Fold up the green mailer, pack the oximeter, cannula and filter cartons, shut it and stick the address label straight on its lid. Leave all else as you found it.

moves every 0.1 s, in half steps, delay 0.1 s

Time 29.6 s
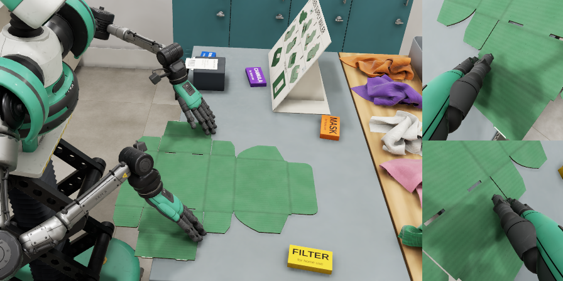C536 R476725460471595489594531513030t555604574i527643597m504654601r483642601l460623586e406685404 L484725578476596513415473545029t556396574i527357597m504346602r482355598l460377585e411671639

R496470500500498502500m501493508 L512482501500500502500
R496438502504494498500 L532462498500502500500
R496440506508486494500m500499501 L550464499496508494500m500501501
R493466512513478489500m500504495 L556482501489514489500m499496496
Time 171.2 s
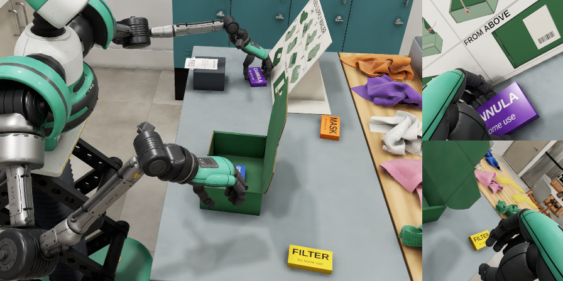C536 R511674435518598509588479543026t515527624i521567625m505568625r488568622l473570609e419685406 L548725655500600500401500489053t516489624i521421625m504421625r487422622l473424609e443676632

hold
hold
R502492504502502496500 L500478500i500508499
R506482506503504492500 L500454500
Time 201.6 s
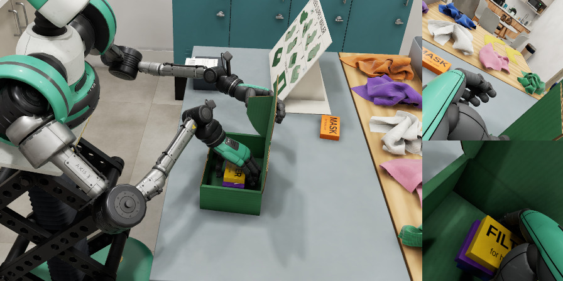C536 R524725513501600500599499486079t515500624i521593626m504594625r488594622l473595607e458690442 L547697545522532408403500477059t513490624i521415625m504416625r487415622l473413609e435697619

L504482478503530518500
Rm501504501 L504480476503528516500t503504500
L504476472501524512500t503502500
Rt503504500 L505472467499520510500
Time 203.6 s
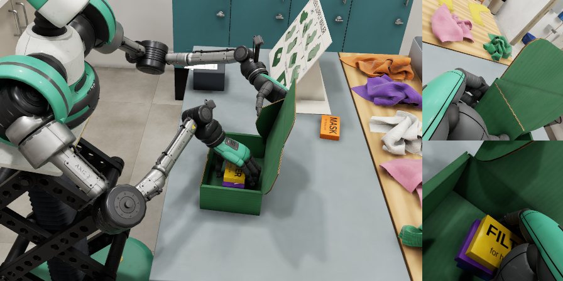C536 R524725513501600500599499486079t515500624i521593626m504594625r488594622l473595607e458690442 L548685529482534408402483513046t513489624i521427626m504428625r487427622l472422610e459688612

L507496491t502500500i500506500m500505500r500505500l500504500
L509496491498500500500i500506500m500505500r500505500l500504500
L509496491496500500500i500501500m500505500r500505500l500504500
Rt504503501 L507496491m500505500r500505500l500504500
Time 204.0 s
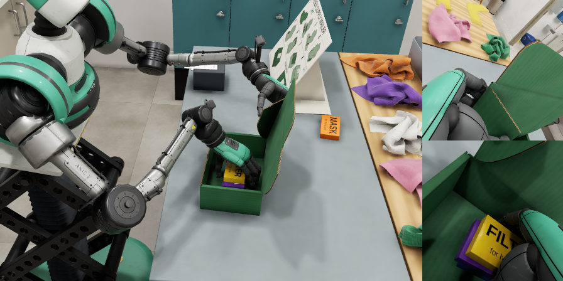C536 R524725513501600500599499486079t515500624i521593626m504594625r488594622l473595607e458690442 L549684528481532407402483513041t513490624i521433626m504434625r487433622l472427609e460688611

L507494493496500500500m500505500r500505500l500505500
L507496493496500500500t502489500i500506499m500501499r500505500l500508500
L510496495496498502500t502488500r500503500l500508500
L510496495496498502500t502487499i500508499m500501499r500503500l500506500
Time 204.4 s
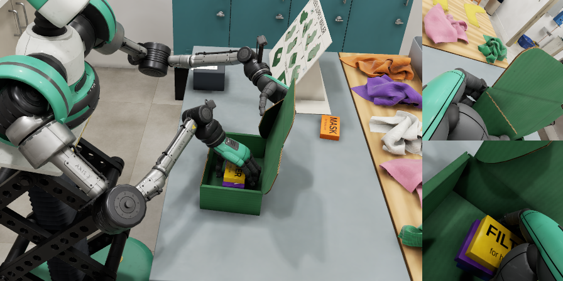C536 R524725513501600500599499486079t515500625i521593626m504594625r488594622l473595607e458690442 L550683526481530406403483514036t514487624i521435625m504437625r487439622l472434610e461688609

L508496495496498500500t501488499i500506499m500504500r500502499l500505500
L508496495494498500500t501489499i500507499m500505500r500503499l500504500
Rm500504501 L508496495t501490498i500508498m500505499l500504500
L506498496t501490498i500509498m500505499l500505500
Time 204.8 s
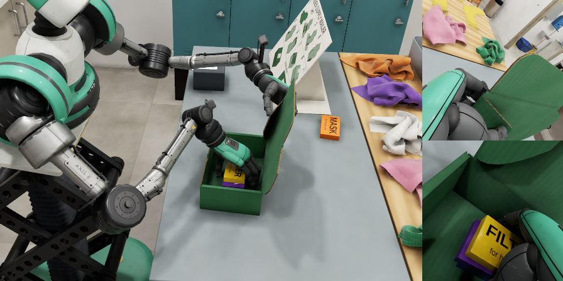C536 R524725513501600500599499486079t515500625i521593626m504594625r488594622l473595607e458690442 L551682525482526405402483513020t514476624i521441625m504441625r487441621l472441610e461688608

Lt501490498i500509498m500505499l500505500
Lt501490498i500508498m500504499r500501500
Lt501490498i499508498m500504500l500503500
Lt501490498i499507498m500504500l500503500
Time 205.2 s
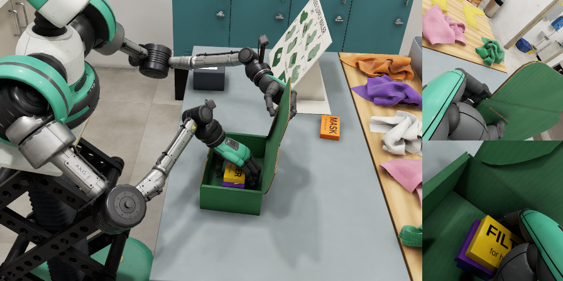C536 R524725513501600500599499486079t515500625i521593626m504594625r488594622l473595607e458690442 L551681525482526405402483513007t515469623i521448624m504446623r487443621l472446610e462688608

Lt501488497i499509497m500505499r500501500l500503500
L506502502t502486496i500511497m500506499l500504499
Rm501505501 Lt502484495i500512496m500506498r500501500
L506504502t502481494i499512496m500506498r500502500
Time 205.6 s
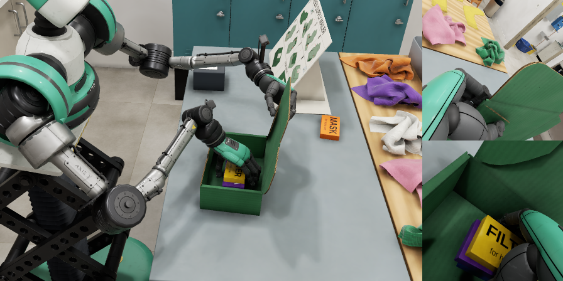C536 R524725513501600500599499486079t515500625i521593626m504594625r488594622l473595607e458690442 L552681525482526405402483513005t515469623i521450625m504449624r487444621l472450609e462688608

Lt502478493i498513495m500507497l501501500
L504502500t502476492i498514494m501507497
Lt502475492i499515494m501508497r501502499
L502506500t501487496i500508497m501504498r500501500
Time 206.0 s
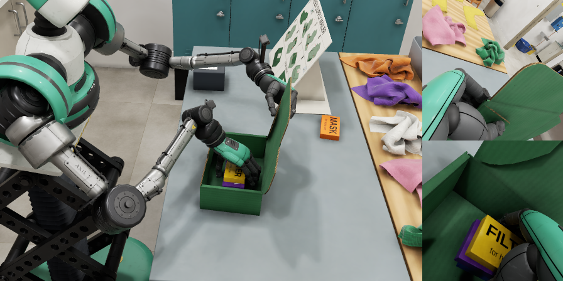C536 R524725513501600500599499486079t515500625i521593626m504594625r488594622l473595607e458690442 L552681525482526405402483513004t515469624i519450625m504450625r487445621l472450609e462688607

L500508502502502502500t500501500i501500500m499500500r500499500l500500499
L498512504504502502500i500498500m499499500r499498501l499498500
L496514506506502502500t500501500i500497500m499498500r500497500l500498500
L496514506506500502500t499501499m500497499r500497500l500497500
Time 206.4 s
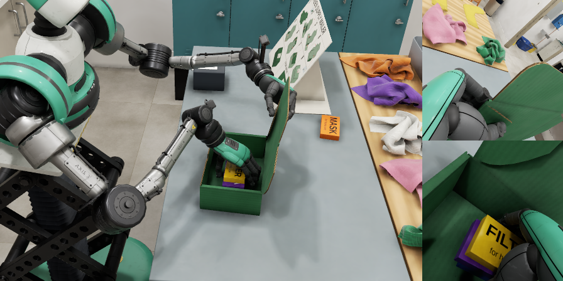C536 R524725513501600500599499486079t515500625i521593626m504594625r488594622l473595607e458690442 L551682525481528406403482514007t515472624i520449625m503449625r487445621l472449609e462688608

L499510508506500502500t500502499i500497499m500497499r500496500l500497500
Rm500505500 L499510508506500502500t500507500i500486500m500489500r500490500l500489500
Rt503503500 L497510510504502502500t500513500i500479499m500483499r500486500l501476499
L497510510504500502500t500519500i500476500m501483500r500483500l500475499
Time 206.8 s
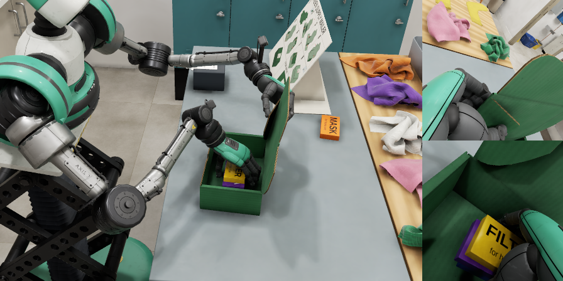C536 R524725513501600500599499486079t515500625i521593626m504594625r488594622l473595607e458690442 L550684527481532407403481513021t515477624i521441625m503441625r487438621l472442609e461688610

L497510510t500523499i500480500m501483501r500481501l501480500
R500516500m500504501 L497508510t500526497i500483500m501480501r500481501l500484500
R500506500 L497508512502498500500t500527496i500484501m500479501r500482500l500486499
R500486500t504502500 L497508516t501519497i500488501m500484500r500487500l500490498
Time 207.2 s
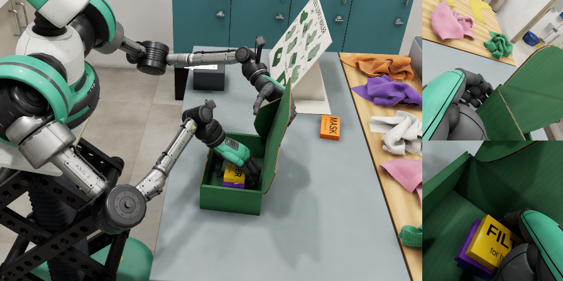C536 R524725513501600500599499486079t515500624i521593626m504595625r488594622l473595607e458690442 L548686529481533407403480513074t515505623i521415625m504418626r487415622l473414609e459688611

R502458500 L494508523502498500500t502501501i500493500l500494498
R500430500t498498500m500499500 L492508527500498500500t500490503r500497500l500496498
R498418500m500496500 L492508529500496500500
R496412498t497498500e527470506 L495510535t498491503m500499500
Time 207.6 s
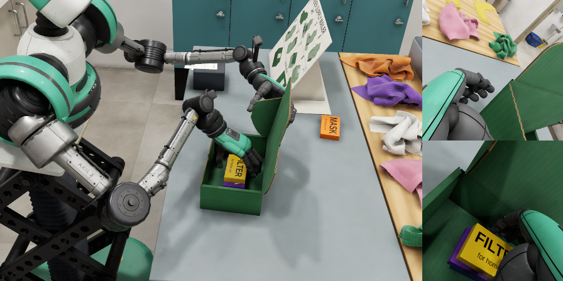C536 R524715513501600500599500486079t517501624i521593626m504597626r488594622l473595607e459688442 L547688534483534407403480511091t517512623i521405626m504406626r487405622l473407608e456688615

R494410498500502502500e529468506 L497510542500498500500t498493502l499497499
R486424481506502506500 L498510548502498502500
R472452452519504511500 L496506550506500502500
R460474425527506514500 L481502540514504503500t500500499
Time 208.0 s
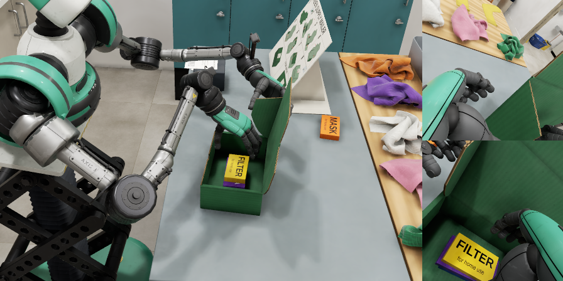C536 R522698511498600504599502485079t516500624i521593626m504594626r488594622l473595607e464683442 L547690544485535408403479509084t515504625i521405625m504405626r487404622l473405607e453687619

R453486413531508516500 L460500527525506506500t500500499e485464541
R453492413533508515500 L443502521533508507500t500499499
R457494417533506513500 L439502519535510507500t500498500
R465496418533506507500 L439504517535510507500
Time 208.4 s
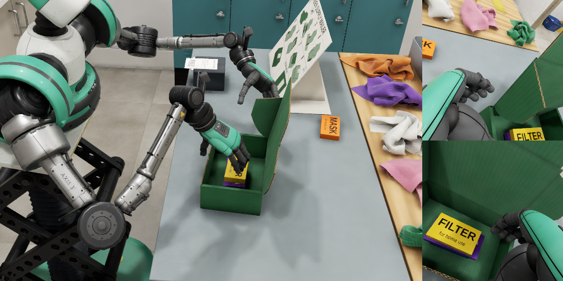C536 R512695494489595528597516482079t515500624i521593626m504594626r488594622l473595607e451687427 L538691550479551416404474508083t515503624i521405625m504405626r487404622l472404607e449681627

R476496422532508499500 L441502515537510509500
R484498423532510493500 L441502509537512509500
R490500427533510489500 L440502503535512507500
R492500428533510487500 L441504493535514505500
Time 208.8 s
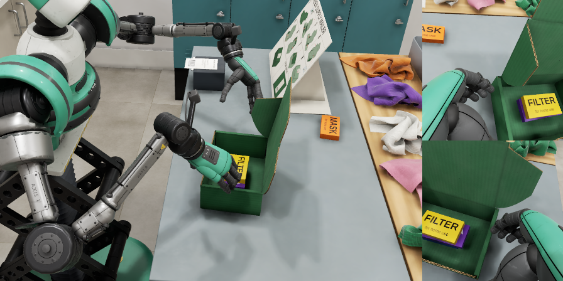C536 R508694478493586550596519481079t515500624i521593626m504594626r488594622l473595607e431688413 L525692553470569434406466507081t515502625i521405625m504405626r487404622l472404607e447673633

R494500428533510485500 L444504480535516505500
R498500430531510485500 L448504472533518505500
R506500429531510485500 L447504470532518503500
R527502434531510485500 L447504468532518503500
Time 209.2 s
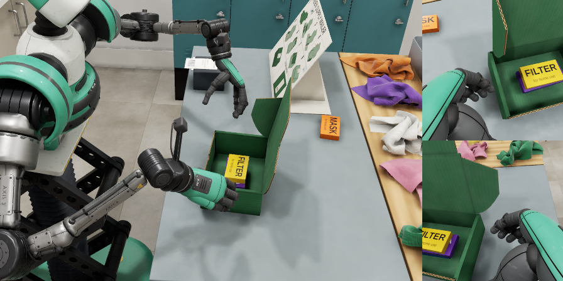C536 R507693464506572569597514478079t515500624i521593626m504594626r488594622l473595607e409688408 L513694550461581456408461508081t515502625i521405625m504405626r487404622l472404607e451670632

R555502439529508484500 L449504466534518503500
R580502445525506482500 L460504455532516499500
R592504449525506482500 L475504438529516492500
R591504455523506484500 L488504421527516486500
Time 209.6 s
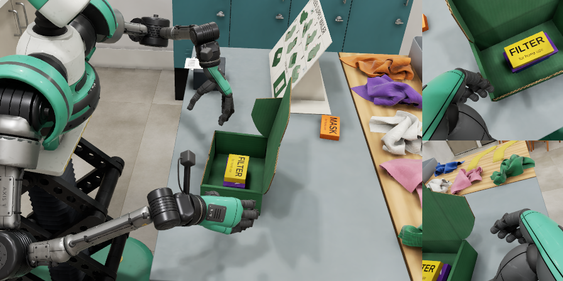C536 R520693452517555582597507475079t515500624i521593626m504594626r488594622l473595607e407693413 L503695542458589481409459509081t515502625i521405625m504405626r487404622l472404607e460671625

R577502462519504486500 L499504406526516480500
R556500473513504489500 L516504402522512476500e571478412
R535500483509502491500 L535504409514508473500e558470423
R518500495 L554504419504504472500e541480435
